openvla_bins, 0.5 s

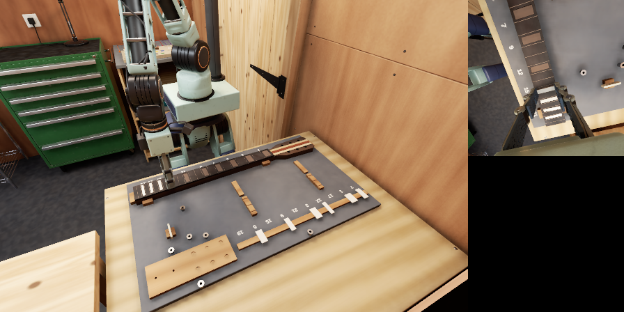R -202 64 705, 0 77 64, 41 58 -70, 42. Base. Camera 561, -1 -77 -64

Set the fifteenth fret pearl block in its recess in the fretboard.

128 130 130 128 128 128 96 128 128 128
